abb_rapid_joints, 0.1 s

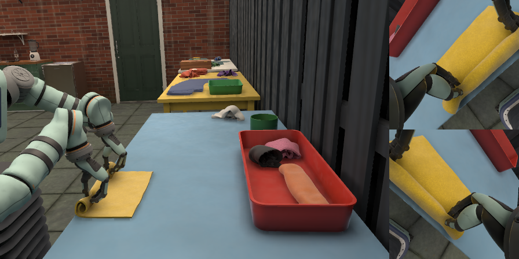R joints 59 37 -45 119 102 -138 126, 434 -88 34, -36 1 -93, 93 -2 -36, 5, tips 13 29 104, 18 45 105, 4 47 105. L joints 58 35 -43 118 102 -141 124, 437 81 35, -36 1 -93, -93 2 36, 2, tips 13 -30 105, 18 -45 105, 4 -45 104. Torso joints 180. Base. Camera 740 -810 425, -4 96 -29, 100 3 -4
T_ROB_R: MoveAbsJ [58.8,37.5,-45.0,119.0,101.7,-138.4,126.2], vmax, fine, tool0;
T_ROB_R: g_MoveTo 4.8;
T_ROB_R: Set_thumb [13.2,28.7,104.3];
T_ROB_R: Set_index [18.2,45.5,105.2];
T_ROB_R: Set_middle [4.0,46.7,104.6];
T_ROB_L: MoveAbsJ [58.1,35.0,-43.4,117.7,101.8,-140.5,124.1], vmax, fine, tool0;
T_ROB_L: g_MoveTo 1.6;
T_ROB_L: Set_thumb [13.2,-30.4,104.6];
T_ROB_L: Set_index [18.2,-44.8,105.1];
T_ROB_L: Set_middle [3.8,-44.5,103.8];
Set_torso [179.9];
Set_base [0.0,0.0,0.0];

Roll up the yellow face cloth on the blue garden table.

T_ROB_R: MoveAbsJ [61.7,37.2,-44.7,111.1,109.7,-137.1,122.8], vmax, fine, tool0;
T_ROB_R: g_MoveTo 0.4;
T_ROB_R: Set_thumb [13.3,37.0,102.3];
T_ROB_R: Set_index [17.2,40.7,103.3];
T_ROB_R: Set_middle [4.0,44.9,103.8];
T_ROB_L: MoveAbsJ [61.5,34.9,-43.5,109.7,109.8,-139.4,121.2], vmax, fine, tool0;
T_ROB_L: g_MoveTo 0.0;
T_ROB_L: Set_thumb [14.3,-42.3,100.7];
T_ROB_L: Set_index [17.3,-37.6,102.1];
T_ROB_L: Set_middle [3.8,-43.9,103.8];
